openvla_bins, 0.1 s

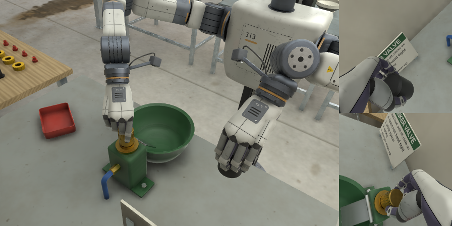R -117 53 741, -5 75 65, 16 65 -74, 23, tips 16 21 124, 15 72 125, 6 45 63, -10 43 56, -22 42 51. L 134 87 574, -4 76 65, 72 -43 55, 47, tips 15 -14 124, 21 -76 126, 4 -77 126, -13 -69 122, -28 -70 110. Base. Camera 1508, 5 -76 -65

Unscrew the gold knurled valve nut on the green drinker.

128 128 128 130 102 105 22 128 126 128 128 130 128 128 128 128 128 128 128 128 128 128 128 128 128 128 128 128 85 128 128 128 128 128 128 128 128 128 128 128 128 128 128 128 128 128 128
